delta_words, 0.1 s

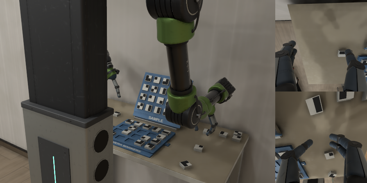R 325 578 1167, -1 100 0, 80 1 -59, 44, tips 0 -31 145, 12 30 146, -12 30 146. L -152 534 1551, 0 100 -1, 78 0 -63, 126, tips 0 75 145, 12 -74 147, -12 -74 147. Base. Camera 632, 1 32 95, 100 -3 0

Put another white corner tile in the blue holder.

R right 80 away 3 tipaway 0t500500500i500499500m500499500 L right 0 B500500500
